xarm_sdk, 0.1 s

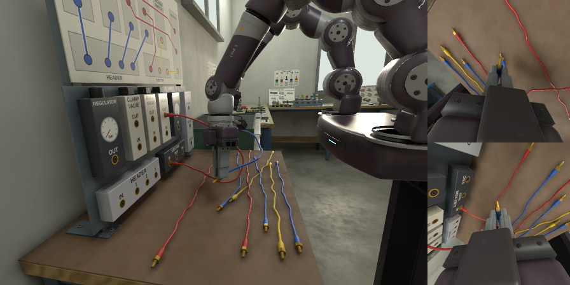R 501 -204 180, 30 13 -95, -71 -64 -31, 11. L 436 130 107, -2 20 -98, 69 -71 -16, 11. Base. Camera 334 647 330, 22 -94 -25, -98 -21 -4
right.set_servo_cartesian([501.3, -204.4, 179.7, -162.1, -5.7, -49.8])
right.set_gripper_position(103)
left.set_servo_cartesian([436.4, 130.3, 107.4, -170.9, -7.3, 42.7])
left.set_gripper_position(103)
base.move(0.0, 0.0, 0.0)

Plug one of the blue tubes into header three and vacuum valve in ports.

right.set_servo_cartesian([526.1, -170.6, 186.8, -151.7, -4.6, -41.2])
right.set_gripper_position(0)
left.set_servo_cartesian([468.5, 127.1, 105.6, -177.4, -6.9, 32.0])
left.set_gripper_position(0)
base.move(-0.1, 0.0, 0.0)
